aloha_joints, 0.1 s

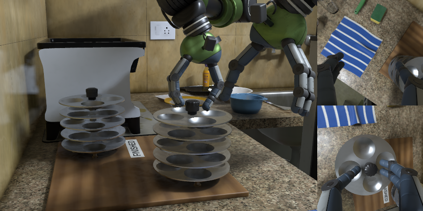R joints -40 27 70 30 -108 48, 483 186 1033, 22 20 -95, 97 -11 20, 43, tips 0 -30 145, 12 30 147, -12 30 146. L joints 36 -5 117 43 -99 83, 453 392 1078, 31 15 -94, 42 -91 -1, 120, tips 0 69 145, 12 -68 147, -12 -68 147. Torso joints 828. Camera 769 871 1188, -28 -93 -22, -96 29 0
[0.634, -0.080, 2.044, 0.757, -1.730, 1.453, 0.95, 0.000, 0.069, 0.145, 0.012, -0.068, 0.147, -0.012, -0.068, 0.147, -0.697, 0.473, 1.230, 0.518, -1.891, 0.829, 0.34, 0.000, -0.030, 0.145, 0.012, 0.030, 0.147, -0.012, 0.030, 0.146, 0.828]

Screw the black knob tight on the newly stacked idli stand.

[0.634, -0.082, 2.046, 0.757, -1.730, 1.453, 0.95, 0.000, 0.069, 0.146, 0.012, -0.068, 0.147, -0.012, -0.068, 0.147, -0.689, 0.508, 1.176, 0.486, -1.975, 0.644, 0.34, 0.000, -0.030, 0.145, 0.012, 0.030, 0.147, -0.012, 0.030, 0.146, 0.828]
